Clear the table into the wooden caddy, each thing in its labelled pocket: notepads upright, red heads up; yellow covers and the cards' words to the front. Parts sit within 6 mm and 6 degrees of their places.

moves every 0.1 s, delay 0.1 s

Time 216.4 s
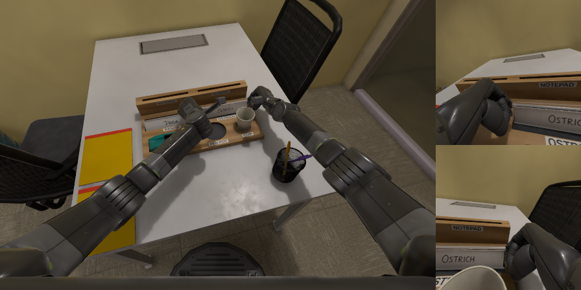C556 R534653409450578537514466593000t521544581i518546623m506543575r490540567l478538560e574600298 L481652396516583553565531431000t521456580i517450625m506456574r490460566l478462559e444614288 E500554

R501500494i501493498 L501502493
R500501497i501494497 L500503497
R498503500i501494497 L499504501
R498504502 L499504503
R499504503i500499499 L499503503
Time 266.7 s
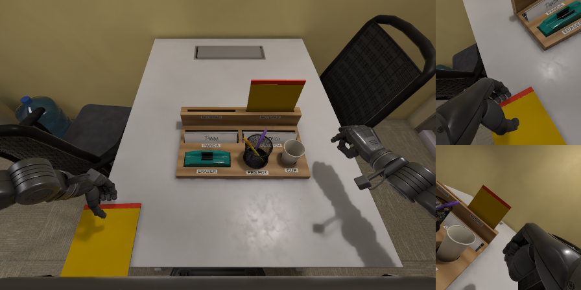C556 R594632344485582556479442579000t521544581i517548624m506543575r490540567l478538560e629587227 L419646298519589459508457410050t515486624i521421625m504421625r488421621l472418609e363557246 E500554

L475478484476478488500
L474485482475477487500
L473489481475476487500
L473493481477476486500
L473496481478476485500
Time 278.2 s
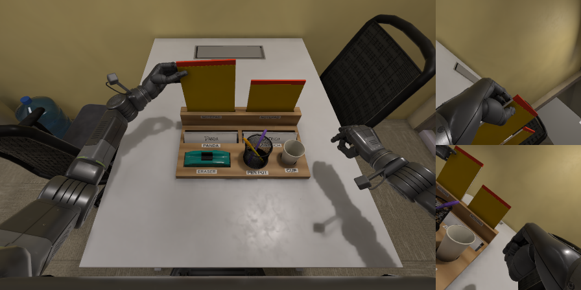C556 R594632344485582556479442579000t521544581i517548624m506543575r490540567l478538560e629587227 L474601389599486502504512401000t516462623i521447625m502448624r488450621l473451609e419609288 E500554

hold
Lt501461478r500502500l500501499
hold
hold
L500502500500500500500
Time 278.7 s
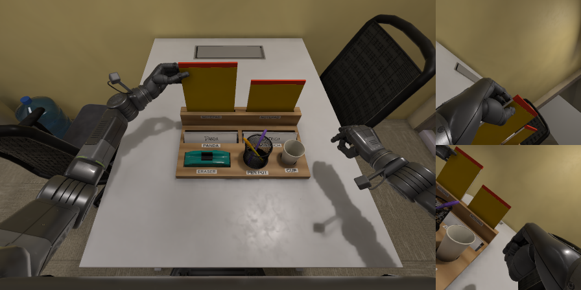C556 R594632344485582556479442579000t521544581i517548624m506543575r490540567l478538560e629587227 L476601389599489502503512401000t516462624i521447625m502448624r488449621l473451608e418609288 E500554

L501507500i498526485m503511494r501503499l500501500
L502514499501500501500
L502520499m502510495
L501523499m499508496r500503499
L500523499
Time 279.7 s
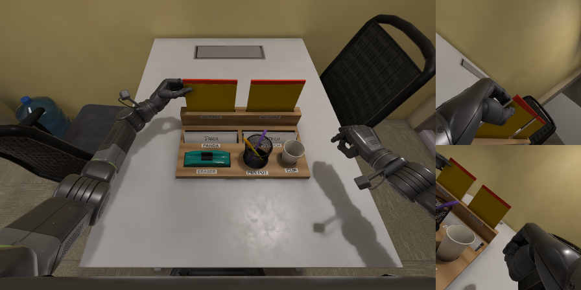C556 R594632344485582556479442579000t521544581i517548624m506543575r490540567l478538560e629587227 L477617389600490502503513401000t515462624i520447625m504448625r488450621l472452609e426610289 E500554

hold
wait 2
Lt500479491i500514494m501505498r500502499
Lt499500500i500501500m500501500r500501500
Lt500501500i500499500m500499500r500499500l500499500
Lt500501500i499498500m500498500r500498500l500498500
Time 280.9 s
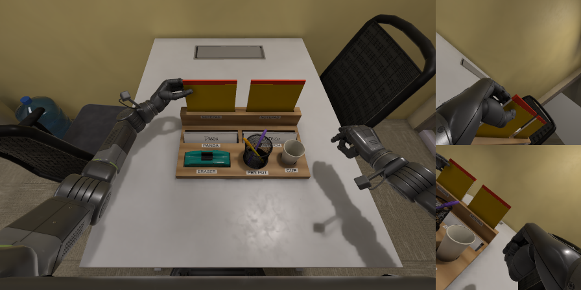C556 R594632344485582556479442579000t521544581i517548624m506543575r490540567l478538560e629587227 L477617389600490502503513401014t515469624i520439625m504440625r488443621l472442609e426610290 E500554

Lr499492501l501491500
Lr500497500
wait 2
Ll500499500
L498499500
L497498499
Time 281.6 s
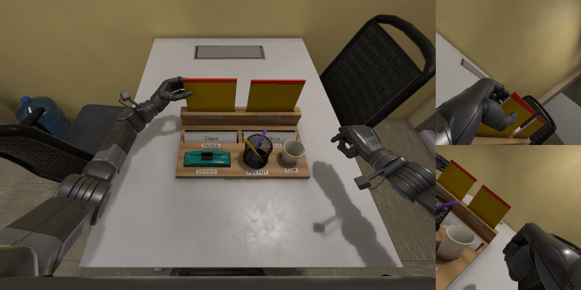C556 R594632344485582556479442579000t521544581i517548624m506543575r490540567l478538560e629587227 L477617389600490502503513401026t515474624i521433625m504433625r488432621l473430609e426611290 E500554

L491491499
L484482499e481497496
L480478499e478496496
L481480499e482496496
L488486499500500500500e490497497
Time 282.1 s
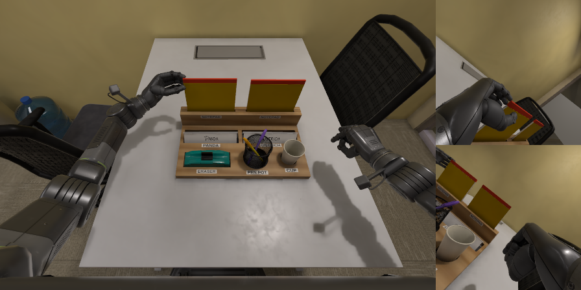C556 R594632344485582556479442579000t521544581i517548624m506543575r490540567l478538560e629587227 L470611389600490502503513401026t515474624i521433625m504433625r488432621l473430609e420609288 E500554

hold
hold
L499500500
hold
L498496500t500506501i500494501m500493500r500493500l500494500
L497492499t500512501i500488501m500488500r500488500l500489500
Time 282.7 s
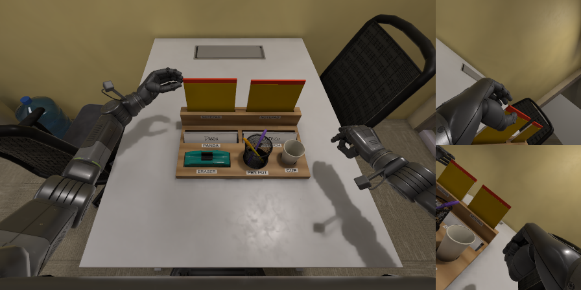C556 R594632344485582556479442579000t521544581i517548624m506543575r490540567l478538560e629587227 L468608389600491502503513401026t515474624i521433625m504433625r488432621l473430609e417609288 E500554

L496485495t500516500i500484500m500484500r500484500l500484500
L495478488t500518500i500483500m500483500r500484500l500483499
L495474477t500518500i500483500m500483500r500483500l500485496
L496474466t500518500i500483500m500483500r500486500l500487495
L497479455t500516498i500485498m500484499r500484500l500488494
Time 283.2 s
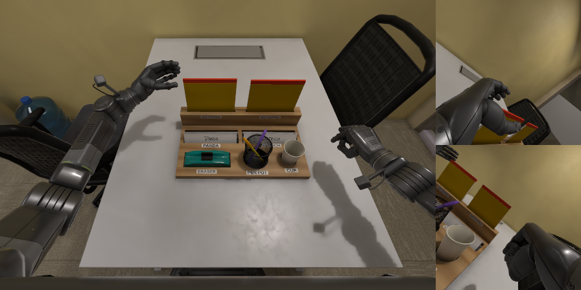C556 R594632344485582556479442579000t521544581i517548624m506543575r490540567l478538560e629587227 L467600384600491502503513401071t515496625i521409626m504410626r488410622l472408608e411610283 E500554

L498488448e468505457
L499494444l500496498
L500497443m500498500l500500501
L500497442r500499500l500500501
L500495443
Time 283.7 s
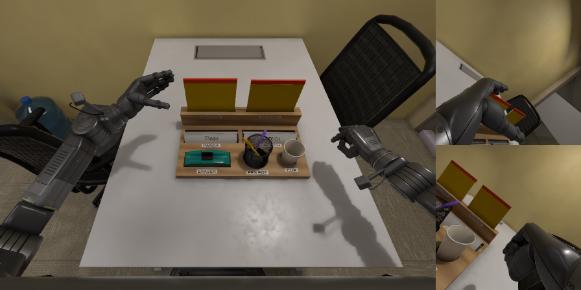C556 R594632344485582556479442579000t521544581i517548624m506543575r490540567l478538560e629587227 L466594358600491503504513401096t515512623i521398625m504394625r488394622l472396602e395612260 E500554

L500493448l500499499
L499493455e485491461
L499494466e489491470
L500495477e494495480
L500497488e498499488
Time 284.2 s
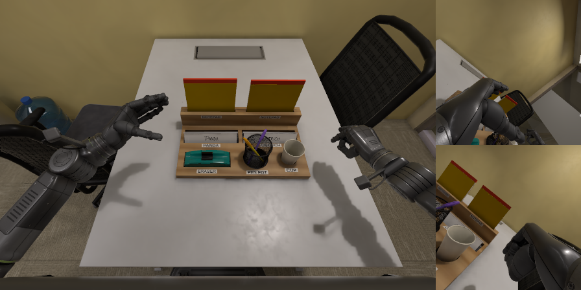C556 R594632344485582556479442579000t521544581i517548624m506543575r490540567l478538560e629587227 L466591333600491503504513401096t515512623i521398625m504393625r488393622l473399604e387609238 E500554

L500499496e500500495
Le501500499
hold
hold
hold
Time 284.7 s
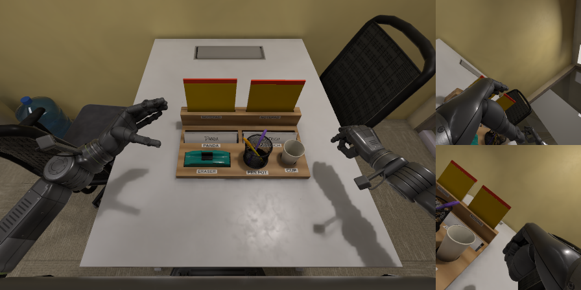C556 R594632344485582556479442579000t521544581i517548624m506543575r490540567l478538560e629587227 L466591329600490502503513401096t515512623i521398625m504393625r488393622l473399604e386609235 E500554

hold
L499501502
L500501503
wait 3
Ri500501500
Rt499500508i499509503m500500504
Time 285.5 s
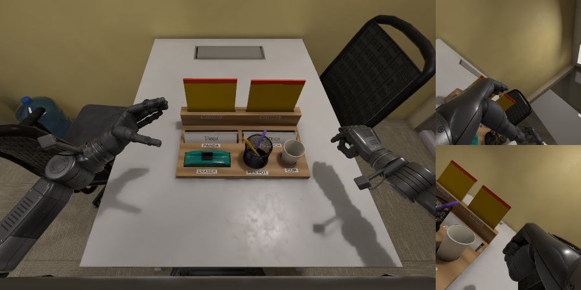C556 R594632344485582556479442579000t521544581i517548624m506543575r490540567l478538560e629587227 L466591330600490502503513401096t515512623i521398625m504393625r488393622l473399604e386609235 E500554

Rt498492529i499528505m499502520r500498513l500499505
Rt495467542i500542503m498522541r499509538l500501526
Rt495449533i501543498m498555544r498546553l497525545
Rt497455514i502526497m499552528r498564538l493560537
Rt499473500i502517496m500535508r499547516l494561514
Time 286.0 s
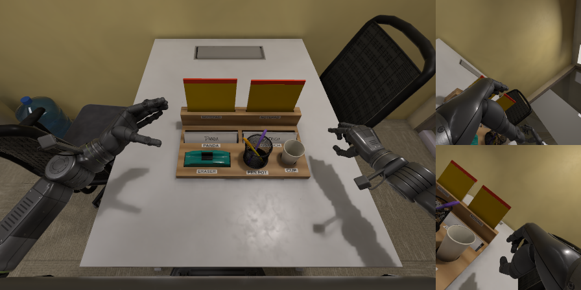C556 R594632344485582556479442579047t517515624i517589628m504566618r489551608l477541589e629587227 L466591330600490502503513401096t515512623i521398625m504393625r488393622l473399604e386609235 E500554

Ri504508498m500517500r500522500l498536497
Rr500511498l501512495
Rt499498499l501505497
Rr500505499l500504498
hold
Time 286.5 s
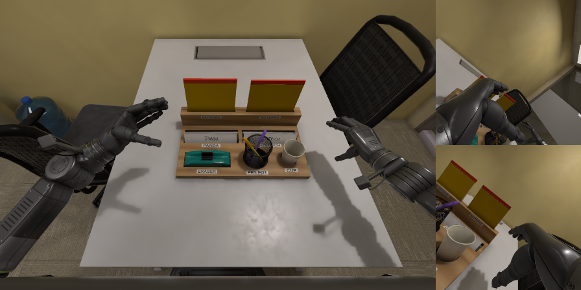C556 R594632344485582556479442579096t516488623i521606624m504605626r488605622l472602604e629587227 L466591330600490502503513401096t515512623i521398625m504393625r488393622l473399604e386609235 E500554

hold
hold
hold
hold
hold
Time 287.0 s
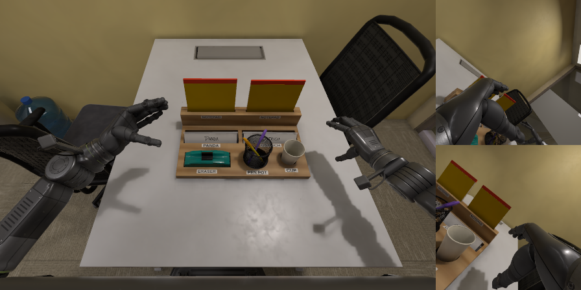C556 R594632344485582556479442579096t515488623i521606624m504606626r488607621l472604602e629587227 L466591330600490502503513401096t515512623i521398625m504393625r488393622l473399604e386609235 E500554

hold
hold
hold
hold
hold
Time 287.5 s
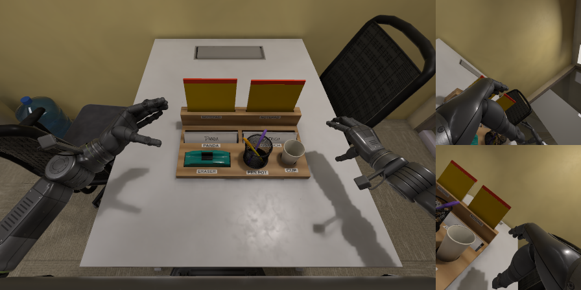C556 R594632344485582556479442579096t515488623i521606624m504606626r488607621l472604602e629587227 L466591330600490502503513401096t515512623i521398625m504393625r488393622l473399604e386609235 E500554

done
